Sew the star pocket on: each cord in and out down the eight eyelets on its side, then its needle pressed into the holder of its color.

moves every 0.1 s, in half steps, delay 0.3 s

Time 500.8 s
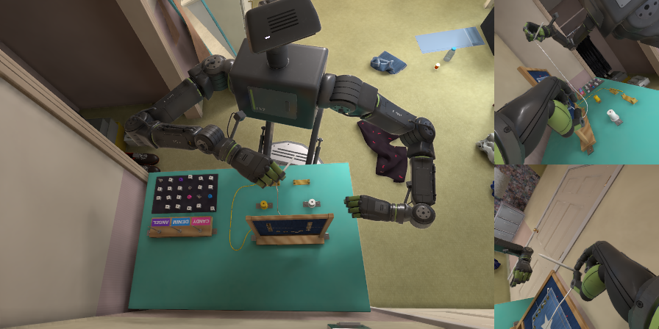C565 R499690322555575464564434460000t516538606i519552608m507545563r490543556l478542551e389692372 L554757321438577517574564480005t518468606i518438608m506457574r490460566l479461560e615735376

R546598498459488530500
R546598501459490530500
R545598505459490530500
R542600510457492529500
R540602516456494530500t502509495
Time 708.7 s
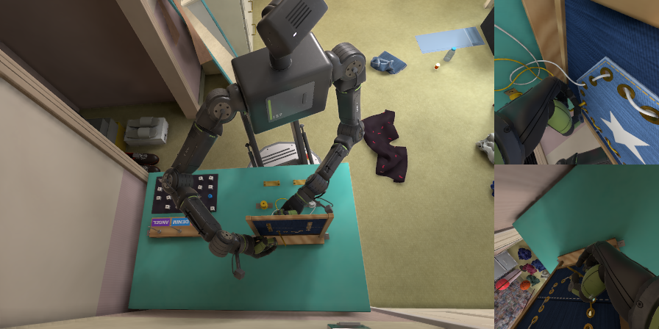C565 R490758290593524530484595474006t518532607i518562608m506544574r490541566l479539560e404732344 L486766307419470449516406530000t519462607i519448609m507455563r490457556l478458551e570766402

R523518512
R523512512
R520506510
R513502507
R507498505
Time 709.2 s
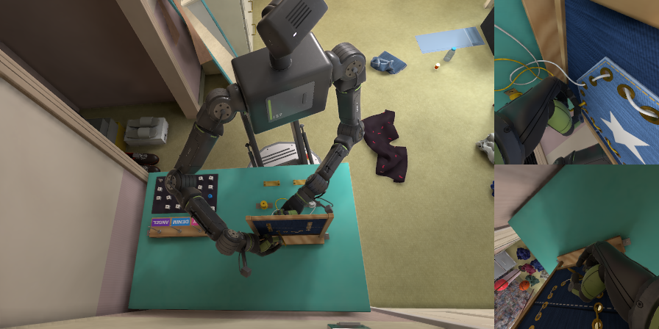C565 R496763293592524530484595474006t518532607i518562608m506544574r490541566l479539560e406735344 L486766307419470449516406530000t519462607i519448609m507455563r490457556l478458551e570766402

hold
hold
Rt500505500i501495500
hold
Ri501495500
Ri500495500
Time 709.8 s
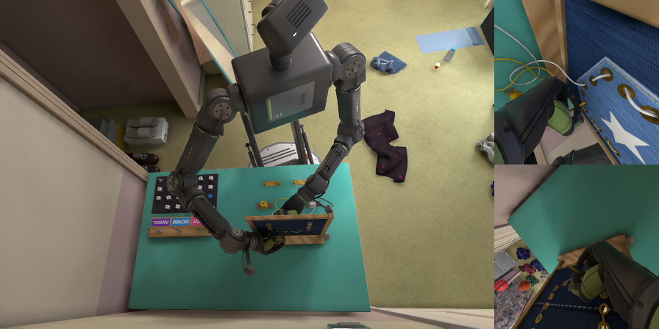C565 R497763294592524530484595474005t518533607i518561608m506544574r490541566l479539560e407736344 L486766307419470449516406530000t519462607i519448609m507455563r490457556l478458551e570766402

Ri500495500
Rt500501500i500495500
Rt500498499i500499499
Rt500502497i500497497m500500499r500500499l500501499
Rt501506495i502494495m500500497r500500497l501500497
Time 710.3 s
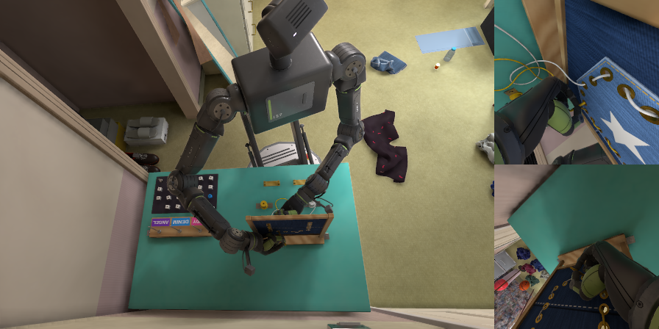C565 R497763294592524530484595474000t518537607i519554608m506544574r490541566l479539560e407736344 L486766307419470449516406530000t519462607i519448609m507455563r490457556l478458551e570766402

Rt501510495i502492495
Rt501508496m500500497r500500497l501501497
Rt501508496i500492496m500500497r500500497l501501497
Rm500500497
Rm500500497r500500497l500500498
